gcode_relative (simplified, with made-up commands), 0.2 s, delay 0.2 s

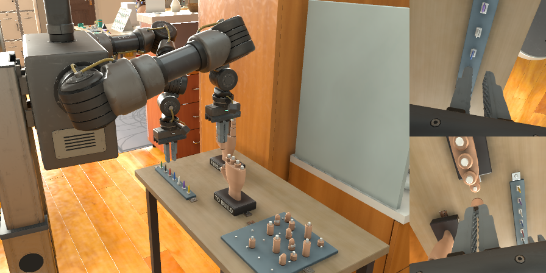R 517 26 221, 0 0 -100, -99 -14 0, 5. L 381 181 106, 0 0 -100, -99 -15 0, 15. Base. Camera -25 -1089 749, 36 85 -39, 92 -40 -1

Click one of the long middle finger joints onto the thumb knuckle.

T1 G91 G1 X2.6 Y-1.9 Z-14.4 A0.0 B0.0 C0.0 S0.3
